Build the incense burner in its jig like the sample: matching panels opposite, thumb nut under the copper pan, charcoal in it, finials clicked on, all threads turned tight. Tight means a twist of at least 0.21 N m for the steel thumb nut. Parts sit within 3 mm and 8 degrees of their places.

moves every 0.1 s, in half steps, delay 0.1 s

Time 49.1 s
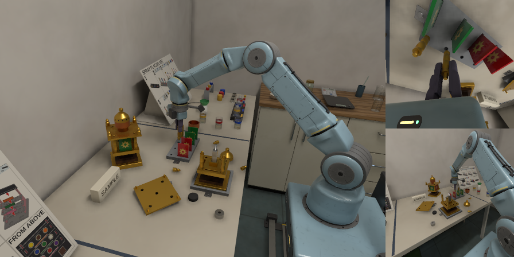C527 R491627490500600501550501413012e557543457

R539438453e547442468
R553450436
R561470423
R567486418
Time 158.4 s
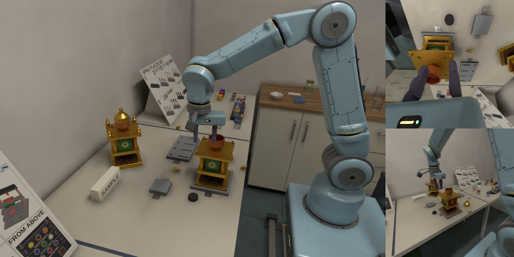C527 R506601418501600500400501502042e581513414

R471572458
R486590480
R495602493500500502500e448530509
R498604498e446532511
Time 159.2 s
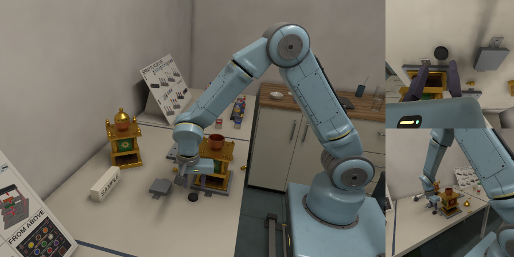C527 R501637410500600500400500501042e557526414

R500510500
hold
R500500500
hold
R500502500
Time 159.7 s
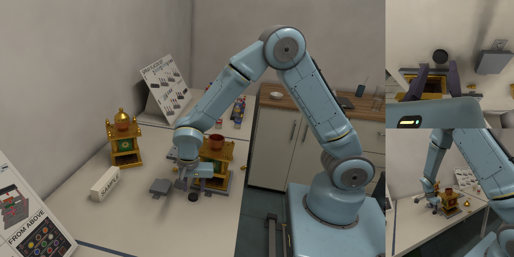C527 R501639410500600500400500501042e555527414

R502510500
R502520498500500500497
R502528498
R504526499500500498494
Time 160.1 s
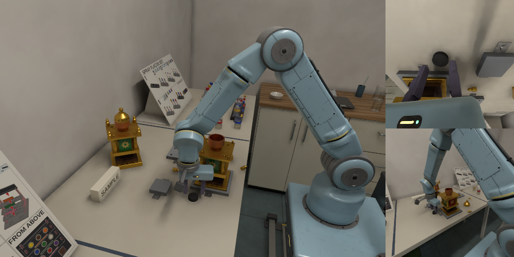C527 R501642410500600500400500501040e554528414

R504516501
R504506501
hold
hold
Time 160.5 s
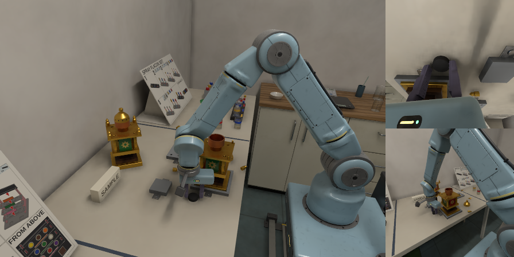C527 R502645410501600500400501501036e552530414

R500500500500500500484
hold
hold
hold
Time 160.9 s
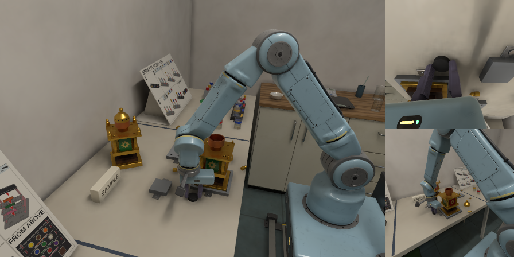C527 R502645410501600500400501501030e552530414

hold
hold
R500492500
R500480500
R500458500
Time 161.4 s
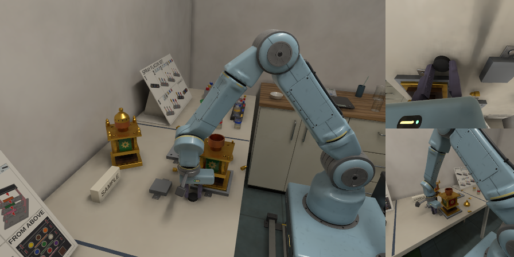C527 R502645410501600500400501501029e552530414

R500436502
R502414502
R500400502
R500390502
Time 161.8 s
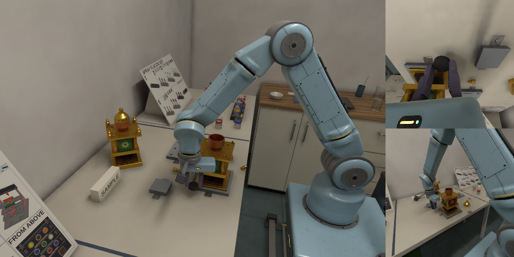C527 R502631410501600500400501501029e561524414

R499392504
R503396508
R510408515
R526430534
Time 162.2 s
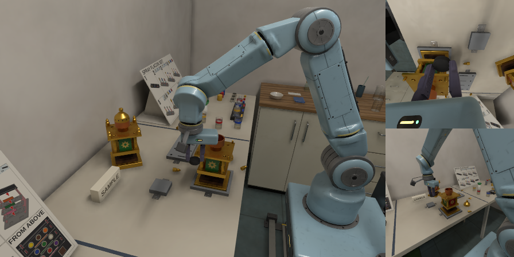C527 R502608411501600500400501501029e573516412

R541454554
R554480568
R559496574
R552506565
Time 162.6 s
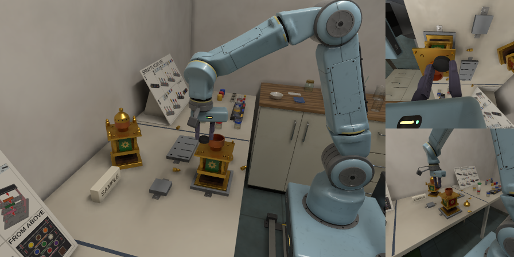C527 R511597422500600500400500501029e584512414

R538510547
R521510525
R509508511
R500506502
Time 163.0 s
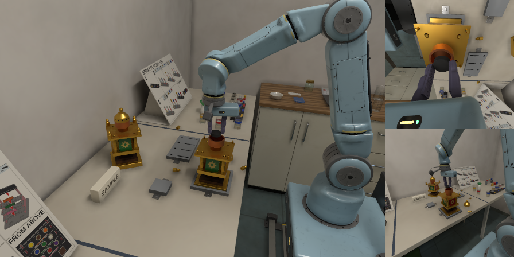C527 R519598433501600500400501501029e590510416

hold
R500500500
hold
R500500500
R500504500
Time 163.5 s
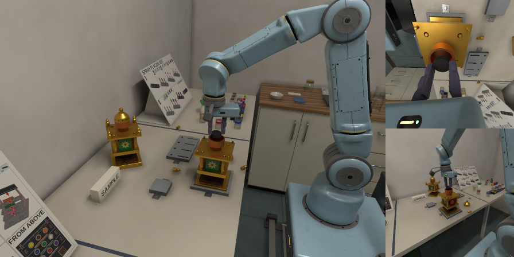C527 R519599433501600500400501501029e589510416

R500508500500498500500
R500510500
R500510500
R500510498
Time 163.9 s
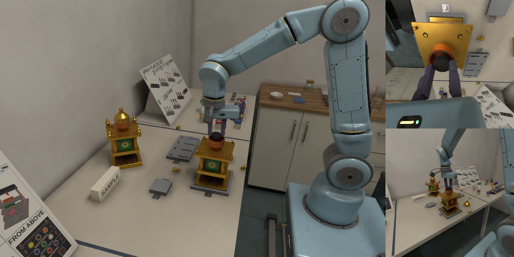C527 R519601433501600500400501501029e589511416

R500510498
R500506500
hold
hold
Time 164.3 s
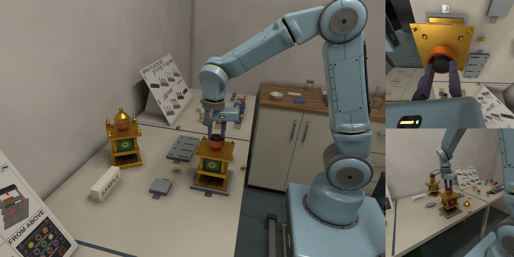C527 R519602433501600500400501501029e588511416

R500500500
hold
R500500500500500500510
R500500500500500500509
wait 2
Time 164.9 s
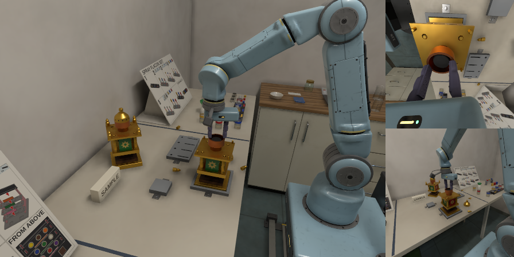C527 R519602433501600500400501501039e588511416

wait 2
R502494502
R503488506500498500497
R513482522500490500500
R523484539500482500500
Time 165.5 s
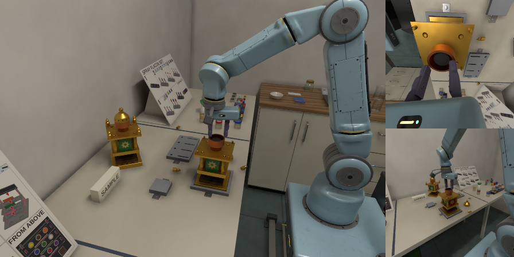C527 R520601434501600500400501500036e589511416

R534490561500474500500
R542498576500466500494
R544516576500462500500
R541534570500460500497
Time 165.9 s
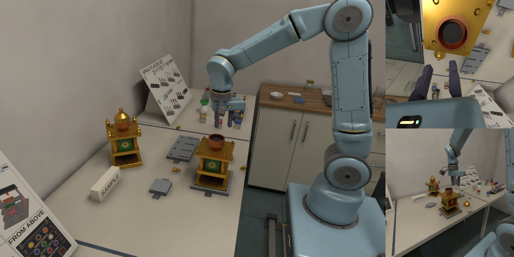C527 R527599446501600500402501480030e593510418

R531558557500460500500
R526578546500460500500e476514543
R523588539500460500500e469518550
R522590535502462500500e467522552
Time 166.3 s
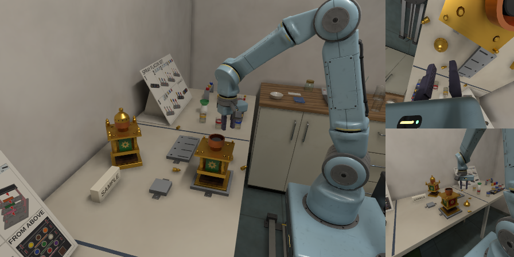C527 R534611459500600500412500452027e590512426

R517580526502468500500
R512564520500476500497
R506540513500486500500
R503522506
